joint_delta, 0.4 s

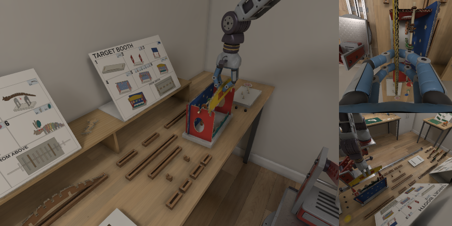R joints 107 35 97 2 47 -26, 71 -566 1032, 1 -3 -100, 14 -99 3, 0, tips 18 -6 145, 18 10 145, -18 9 146, -18 -6 145. Torso joints 495. Base. Camera 780 -249 1387, -62 -56 -55, -66 75 -2

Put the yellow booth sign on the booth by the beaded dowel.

R522522485510479470500t500530479i500457467m500457466r500541467 B500500500
